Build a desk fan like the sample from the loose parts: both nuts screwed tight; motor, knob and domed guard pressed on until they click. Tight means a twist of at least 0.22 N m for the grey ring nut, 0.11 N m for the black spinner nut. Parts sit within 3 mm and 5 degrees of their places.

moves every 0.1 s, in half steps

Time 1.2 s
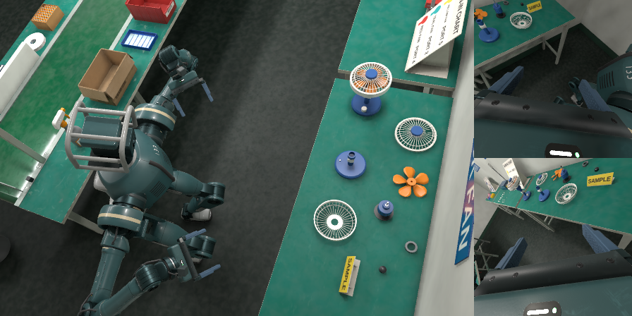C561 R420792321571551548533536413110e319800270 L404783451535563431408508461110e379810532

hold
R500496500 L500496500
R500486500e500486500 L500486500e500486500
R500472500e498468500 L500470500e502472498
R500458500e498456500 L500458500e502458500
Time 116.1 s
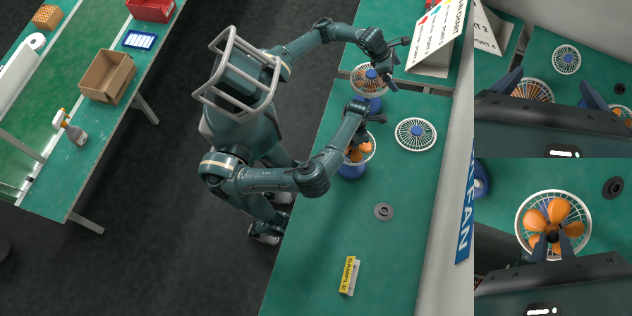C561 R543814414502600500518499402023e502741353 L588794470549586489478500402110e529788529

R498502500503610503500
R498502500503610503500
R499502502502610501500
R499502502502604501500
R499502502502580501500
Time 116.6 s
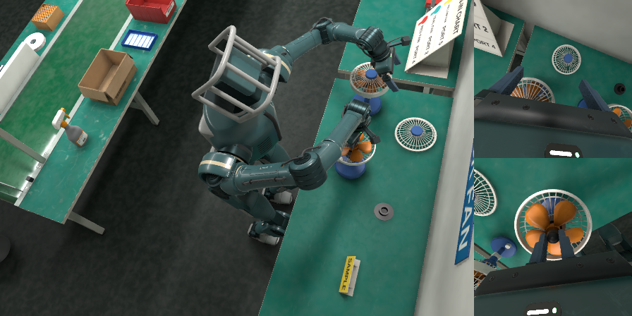C561 R543814414501600500429500430023e500735356 L588794470549586489478500402110e529788529

R499502502502552500500
R499502502502538500500
R499502504502536500500
R499502504502536500500
R499502502502542500500
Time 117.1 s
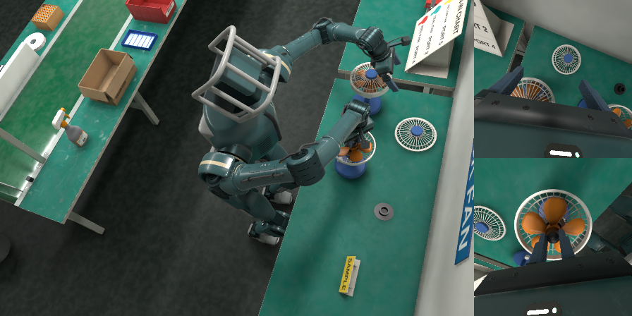C561 R543814414501600500409501458023e499732358 L588794470549586489478500402110e529788529

R499502502502566500500
R499502504502588501500
R499500504502576501500
R499500504502552500500e490482517
R499500502502538500500
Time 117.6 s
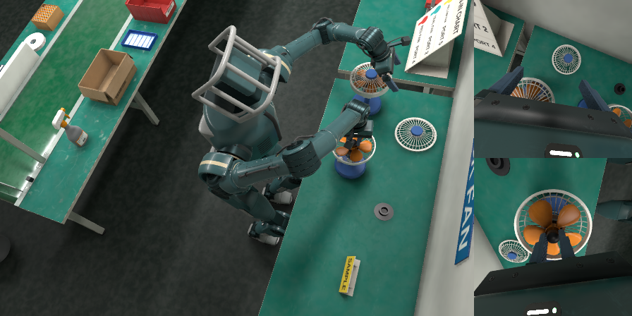C561 R543814414501600500402501521023e497728362 L588794470549586489478500402110e529789529

R499500502502536501500
R499500504500536502500
R499500504500534500500
R499500504502520500500
R500500502
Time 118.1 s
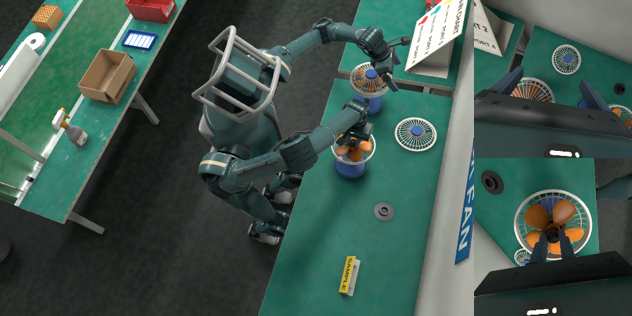C561 R543814414502600500411502545023e495725365 L588794470549586489478500402110e529789529

hold
hold
R500500502500500500515
R500500502500500500509
hold
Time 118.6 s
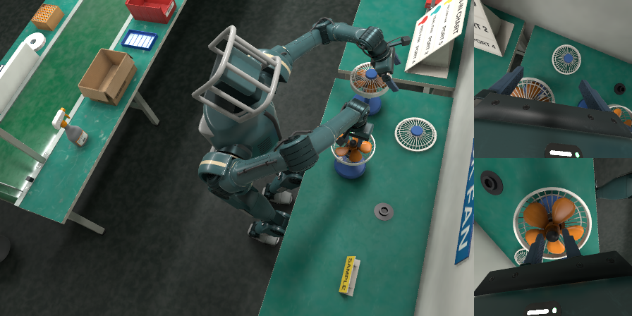C561 R543814414501600500411501546032e495725365 L588794470549586489478500402110e529789529

hold
R500500500500492500500
R500500500500454500500
R500500498500414500500
R501500498500394498500
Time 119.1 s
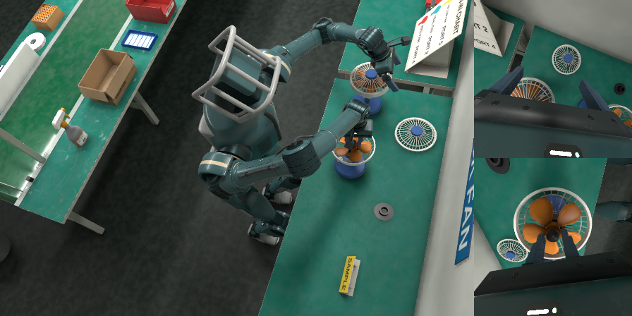C561 R543814414501600500400501505032e497728362 L588794470549586489478500402110e529789529

R502500500498390499500
R500500500498390499500
R500500500500390498500
R502500500500390498500
R500500500498390499500
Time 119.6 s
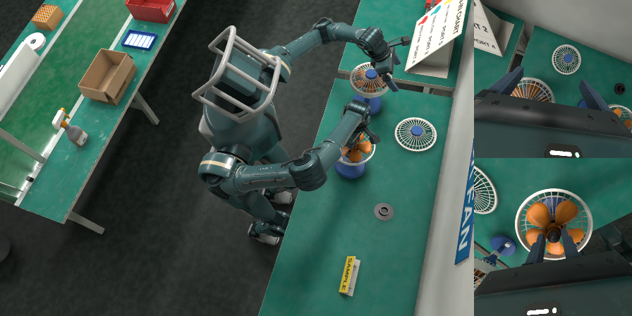C561 R543814414501600500443501418032e500736356 L588794470549586489478500402110e529789529

R500500500498390499500
R500500500500390498500
R502500500500390498500e508520490
R500500500498390499500
R500500502498390499500
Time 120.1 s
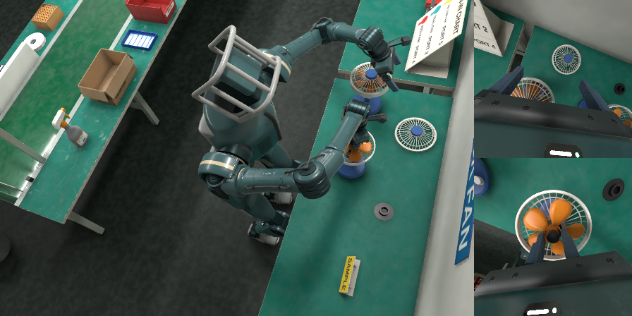C561 R543814415501600500540499408032e503742352 L588794470549586489478500402110e529788529

R500502500498390500500
R500500500500390500500
R500500500500390498500
R500500500500392498500
R498500500498392499500e503514497
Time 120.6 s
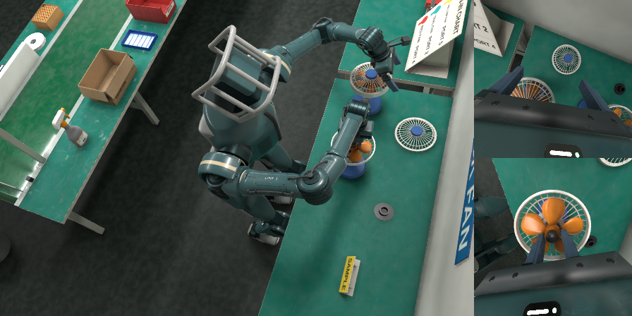C561 R543814415501600500599499485032e504748350 L588794470549586489478500402110e529788529

R498502500498390499500
R498500500500388498500
R500500500500390500500
R500500500498390500500e501510498
R500500500498390499500
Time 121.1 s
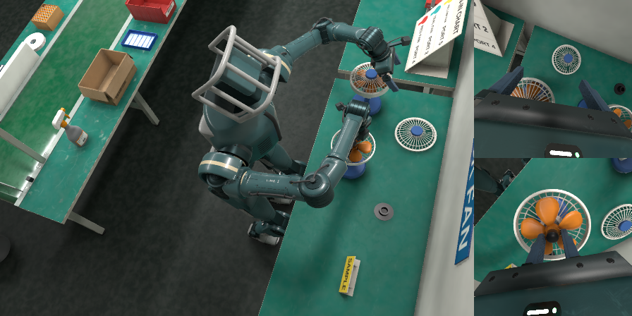C561 R543814415501600500572499570032e505752349 L588794470549586489478500402110e529788529

R500500500500390498500
R500502498500390498500
R500500498498398499500
R498500500498436500500
R500500500500476500500
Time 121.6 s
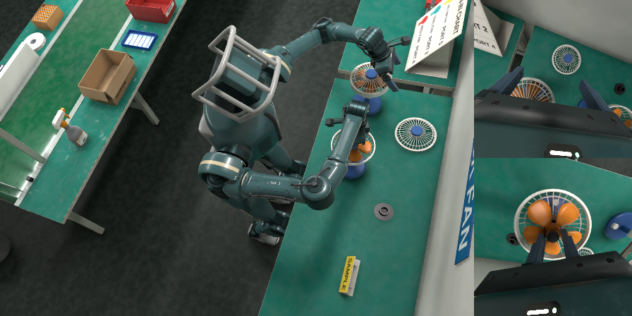C561 R542814415501600500492500600032e506756348 L588794470549586489478500402110e529788529

R500500500500496500500
R500500500500500500482
hold
hold
hold
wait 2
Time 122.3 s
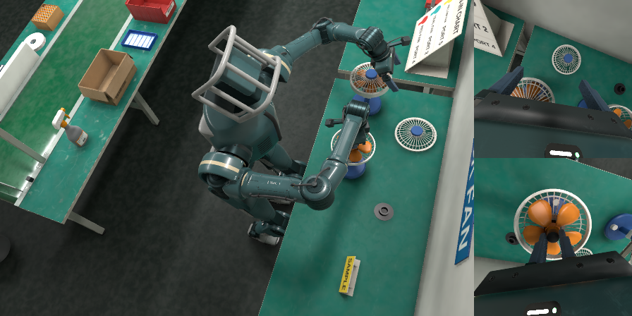C561 R542814415501600500490500600024e506756348 L588794470549586489478500402110e529788529

R500502500500546500500
R500502502500590500500
R502504501502608501500e497482503
R502504501502610501500
R502504501502610501500
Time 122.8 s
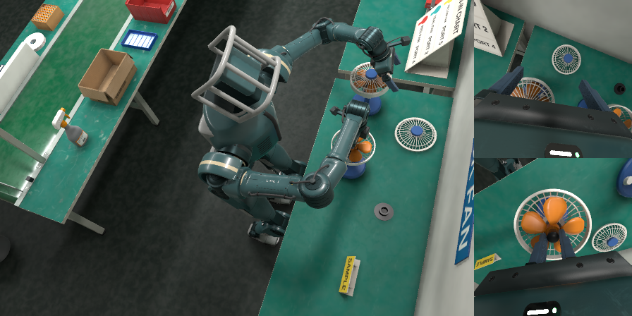C561 R543814414501600500559500581024e505752349 L588794470549586489478500402110e529788529

R502504501502610501500
R502504501502610500500
R502504501502610500500
R502504501502610501500
R502504501502610501500
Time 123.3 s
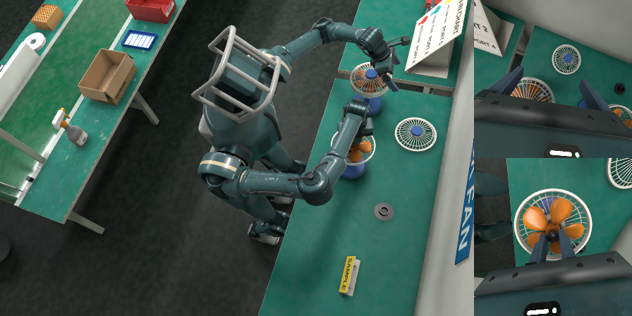C561 R543814414501600500600499493024e504749350 L588794470549586489478500402110e529789529

R502504501502612500500
R502504501502612500500e493476506
R502504501502610501500
R502504501502610501500
R502504501502610501500
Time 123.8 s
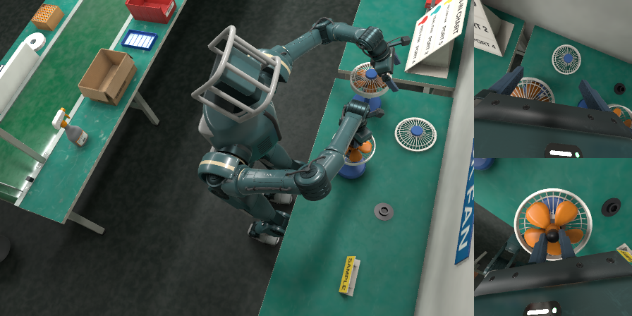C561 R543814414501600500547499412024e503743352 L588794470549586489478500402110e529788529

R502504501502610501500
R502504501502610501500
R502504501502610501500
R502504501504610499500
R502504501504610499500e489470515
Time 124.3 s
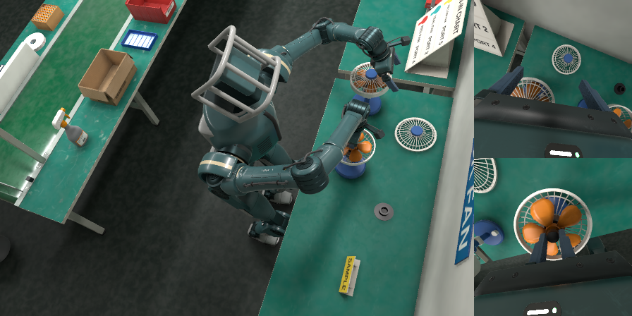C561 R543814414501600499450500414024e501738355 L588794470549586489478500402110e529788529

R502504501502610501500
R502504501502610501500
R500502502502610500500
R500502502502610500500
R500502502502610500500
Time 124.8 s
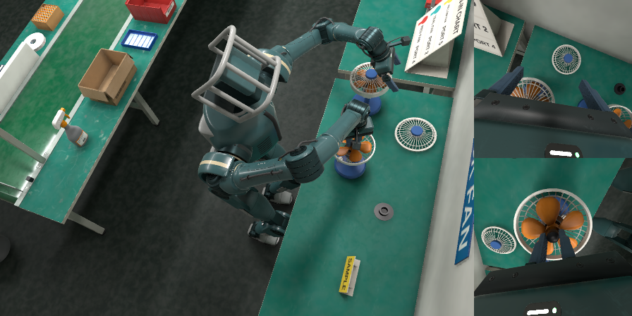C561 R543814414501600500400501497024e498730360 L588794470549586489478500402110e529788529

R500500502502604500500
R500500502502566500500
R500500502502524500500
hold
hold
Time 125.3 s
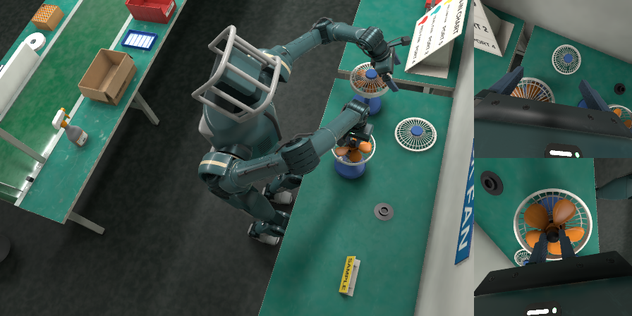C561 R543814414501600500411501545024e496726364 L588794470549586489478500402110e529788529

R500500502500498500515
R500500502500500500509
R500500502
hold
R500500500500474500500
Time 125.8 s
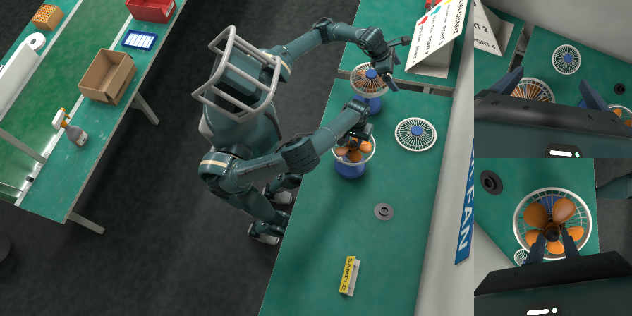C561 R543814414501600500411501546033e496727364 L588794470549586489478500402110e529788529

R500500498500432500500
R501500498500402498500
R501500498500392498500
R500500500498390499500
R500500500498390499500
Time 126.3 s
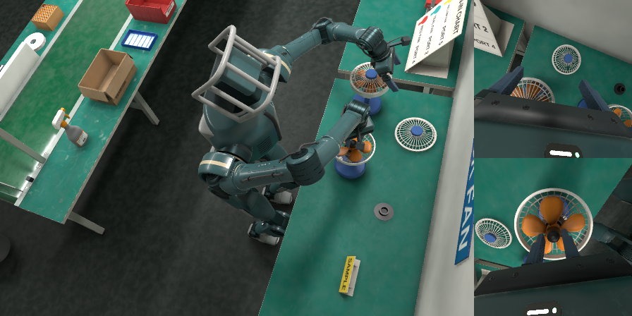C561 R543814414501600500406501465033e499733358 L588794470549586489478500402110e529788529

R502500500498390499500
R502500500500390498500
R500500500500390498500
R500500500498390499500
R500502500498390499500
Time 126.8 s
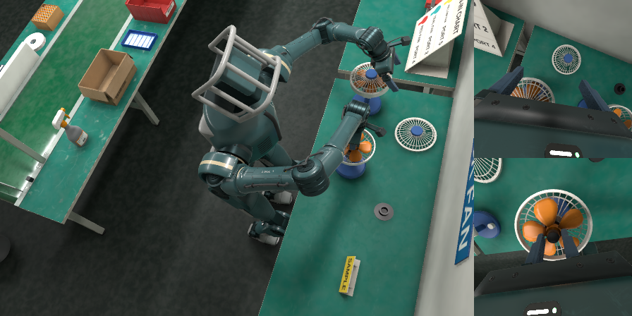C561 R543814414502600500481500402033e502740353 L588794470549586489478500402110e529788529

R500502500498390500500e506520492
R500500500500390500500
R500500502500390498500
R500500502500390498500
R500500500498390499500
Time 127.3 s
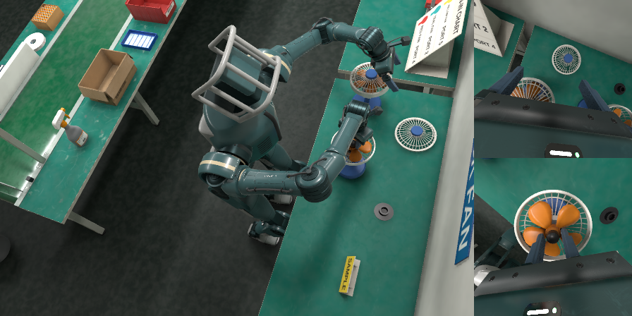C561 R543814415501600500566499425033e504746351 L588794470549586489478500402110e529788529

R500500500498390499500
R500500500500390498500e503514495
R498500500500390500500
R498500500500390500500
R500502500498392499500
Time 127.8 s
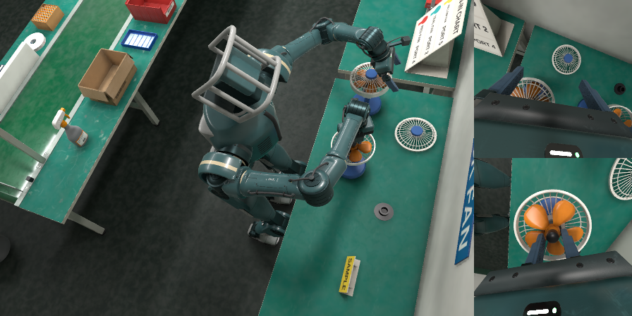C561 R543814415501600501597499526033e505751349 L588794470549586489478500402110e529788529

R500500500498392499500
R500500500500390498500
R500500498500390498500e501510496
R500500498498390499500
R498500500498390499500
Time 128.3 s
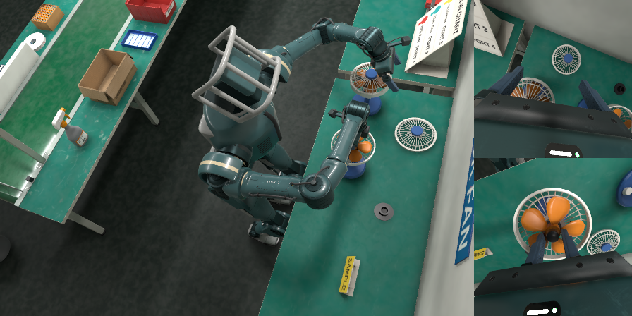C561 R543814414502600500539499592033e506755349 L588794470549586489478500402110e529789529

R498500500500414500500
R500500498500456500500
hold
hold
R500502502500500500481
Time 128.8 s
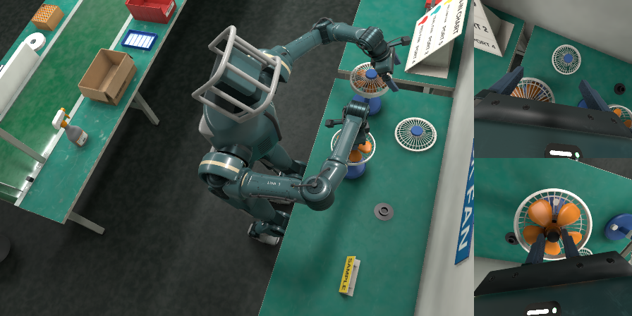C561 R543814414501600500490500600033e506756348 L588794470549586489478500402110e529789529

hold
R500500500
hold
hold
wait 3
R500500500500546502500
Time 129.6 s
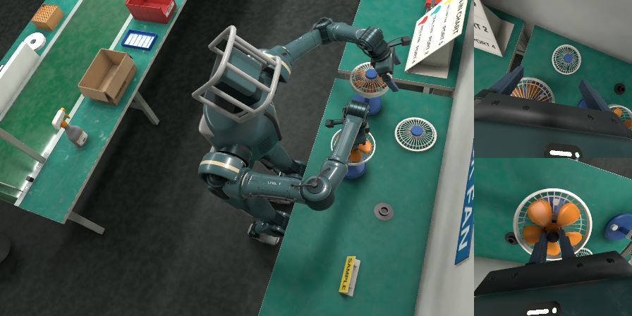C561 R543814415501600500490500599024e506756348 L588794470549586489478500402110e529789529

R500502500500592502500
R500502502500608502500
R500504502502610501500e497482503
R500504502502610501500
R502504501502610501500
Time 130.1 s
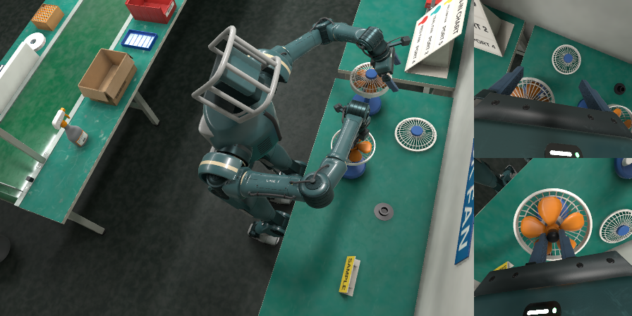C561 R543814414501600500574499567024e505752349 L588794470549586489478500402110e529789529

R502504501502610501500
R502504501502610500500
R502504501502610500500
R502504501502610500500
R502504501502610500500
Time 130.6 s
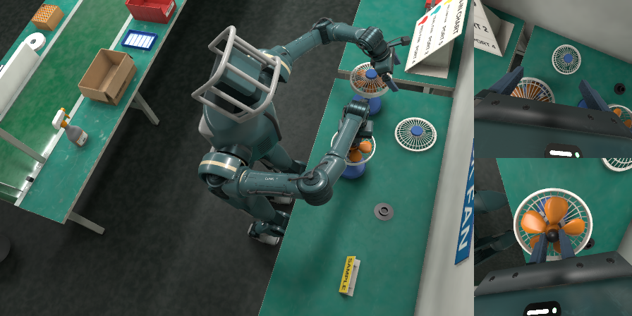C561 R543814414501600500599499483023e504749350 L588794470549586489478500402110e529789529

R502504501502610501500
R504504501502610501500e496478509
R504504501502610501500
R502504501502610501500
R502504500502606501500
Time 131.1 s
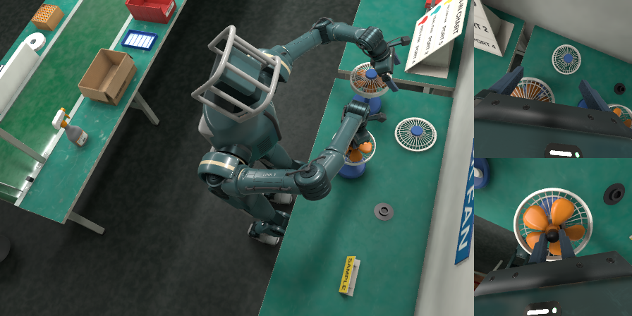C561 R543814414501600500528500404023e503743352 L588794470549586489478500402110e529788529

R502504500502580501500
R502504500500552500500
R502504500500540500500
R502504500502538500500
R502504500502536500500
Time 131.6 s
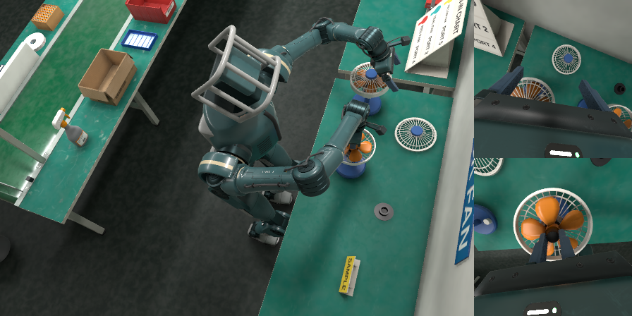C561 R543815414501600500475500403023e502740354 L588794470549586489478500402110e529788529

R502504500502540501500
R502504500502566501500
R502504500502594500500
R502504500502608500500e490472517
R502502500502610501500
